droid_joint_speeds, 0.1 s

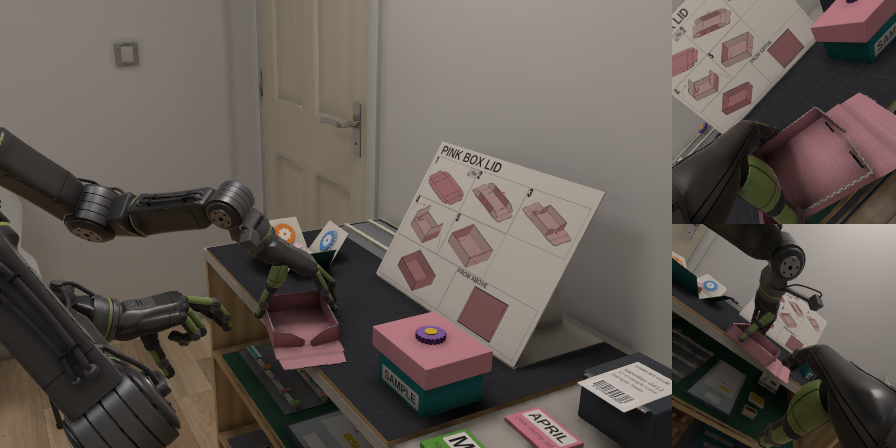R joints 34 33 -98 131 -42 -100 90, 349 -68 856, 55 1 -83, 83 0 55, 92, tips 15 -6 124, 24 100 125, 6 101 125, -10 40 67, -21 39 60. L joints 45 14 -55 86 21 -74 40, 554 17 834, 0 -1 -100, -97 24 0, 96, tips 14 19 120, 21 -112 122, 4 -107 125, -13 -106 121, -28 -105 102. Torso joints 432. Base. Camera 118 -986 1362, 43 84 -32, 89 -46 0

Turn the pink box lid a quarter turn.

[0.00, 0.00, 0.00, 0.00, 0.00, 0.00, 0.00, 0.13, 0.000, 0.000, 0.000, 0.000, 0.000, 0.000, 0.000, -0.022, 0.001, 0.000, 0.000, 0.000, 0.000, 0.000, 0.000, 0.19, 0.15, -0.06, -0.26, 0.96, 0.53, -1.33, 0.00, 0.000, 0.000, 0.000, 0.000, 0.000, 0.000, 0.000, 0.000, 0.000, 0.000, 0.000, 0.000, 0.000, 0.000, 0.000, 0.000, 0.000, 0.000, 0.00]
